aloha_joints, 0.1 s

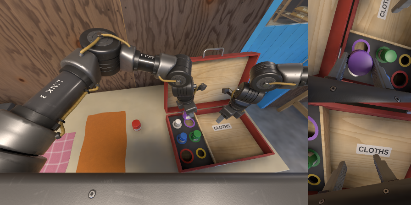R joints 103 55 -124 121 -66 -6 -57, 418 -371 127, 0 0 -100, 49 -87 0, 57. L joints 94 -13 -104 88 -56 -5 114, 439 -183 170, 8 -36 -93, -98 -21 0, 47. Torso joints 789. Base. Head 0 54. Camera 123 -1 676, 59 0 -81, 0 -100 0
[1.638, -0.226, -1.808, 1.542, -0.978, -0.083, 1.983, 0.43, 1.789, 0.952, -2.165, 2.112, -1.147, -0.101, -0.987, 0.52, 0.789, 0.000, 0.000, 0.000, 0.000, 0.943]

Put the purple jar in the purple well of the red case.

[1.597, -0.297, -1.832, 1.427, -0.948, -0.062, 1.902, 0.34, 1.790, 0.949, -2.164, 2.113, -1.148, -0.101, -0.984, 0.52, 0.789, 0.000, 0.000, 0.000, 0.000, 0.942]
